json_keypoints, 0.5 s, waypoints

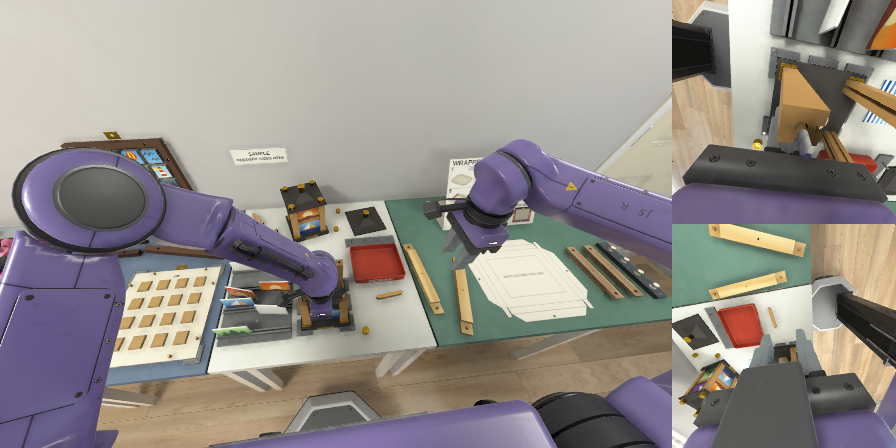R 370 -290 302, 0 0 -100, -100 -1 0, 34. L 370 1 81, 0 0 -100, 100 -1 0, 2. Base. Camera 129 -10 700, 67 -8 -74, -11 -99 0
{"right": {"points": [369.6, -289.9, 421.8, 396.8, -289.9, 301.8, 342.8, -290.5, 301.7]}, "left": {"points": [369.4, 0.3, 201.2, 380.5, 0.5, 81.3, 358.9, 0.8, 81.2]}, "base": [0.0, 0.0, 0.000]}

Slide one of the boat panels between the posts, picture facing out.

{"right": {"points": [369.5, -289.7, 421.8, 396.6, -289.7, 301.8, 342.7, -290.3, 301.7]}, "left": {"points": [369.5, 0.0, 199.4, 386.7, 0.0, 79.5, 353.0, 0.5, 79.4]}}
